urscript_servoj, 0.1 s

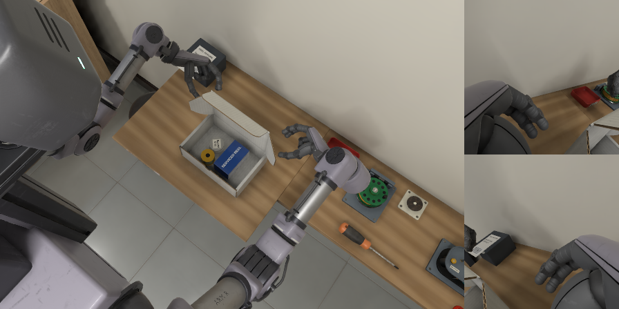R joints 31 7 74 59 -85 2, 580 -131 181, -37 70 -62, 92 38 -12, 55, tips 15 12 125, 24 82 125, 5 82 126, -11 40 66, -27 37 59. L joints 30 9 75 60 -85 3, 578 148 181, -35 -70 -62, -92 36 12, 55, tips 15 -12 124, 24 -82 125, 5 -82 125, -11 -40 66, -27 -38 59. Torso joints 556. Base. Camera 163 -250 1132, 29 21 -93, 61 -79 1
servoj([0.5359, 0.1193, 1.2900, 1.0264, -1.4888, 0.0326]) # right
rq_move(109) # right
set_thumb([0.015, 0.012, 0.125]) # right
set_index([0.024, 0.082, 0.125]) # right
set_middle([0.005, 0.082, 0.126]) # right
set_ring([-0.011, 0.040, 0.066]) # right
set_little([-0.027, 0.037, 0.059]) # right
servoj([0.5202, 0.1542, 1.3118, 1.0520, -1.4854, 0.0446]) # left
rq_move(109) # left
set_thumb([0.015, -0.012, 0.124]) # left
set_index([0.024, -0.082, 0.125]) # left
set_middle([0.005, -0.082, 0.125]) # left
set_ring([-0.011, -0.040, 0.066]) # left
set_little([-0.027, -0.038, 0.059]) # left
set_torso([0.556])
set_base([0.000, 0.000, 0.0000])

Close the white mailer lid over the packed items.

servoj([0.5137, 0.1145, 1.3260, 1.0199, -1.4890, 0.0491]) # right
set_thumb([0.015, 0.012, 0.124]) # right
set_ring([-0.012, 0.040, 0.065]) # right
servoj([0.5030, 0.1558, 1.3393, 1.0543, -1.4911, 0.0523]) # left
rq_move(108) # left
set_index([0.024, -0.082, 0.126]) # left
set_middle([0.005, -0.081, 0.125]) # left
set_little([-0.027, -0.038, 0.060]) # left
set_base([0.000, 0.000, -0.0002])
